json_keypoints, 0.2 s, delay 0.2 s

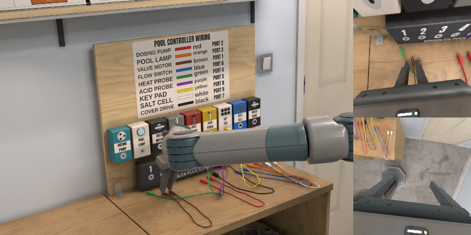R 425 -377 560, 0 0 -100, 0 -100 0, 128. L 747 416 39, 42 3 -91, 8 -100 0, 21. Base. Camera -643 1184 783, 82 -49 -29, -53 -85 -5
{"right": {"points": [425.0, -377.3, 680.0, 424.9, -303.2, 560.0, 424.7, -451.2, 559.9]}, "left": {"points": [696.6, 411.9, 147.3, 748.9, 395.5, 38.6, 745.6, 436.1, 38.6]}, "base": [0.0, 0.0, 0.000]}

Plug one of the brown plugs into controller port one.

{"right": {"points": [424.1, -377.6, 680.2, 424.1, -303.3, 560.3, 423.8, -451.3, 560.0]}, "left": {"points": [697.3, 411.0, 146.2, 749.8, 394.8, 37.6, 746.6, 435.4, 37.7]}, "base": [0.1, 0.0, 0.000]}
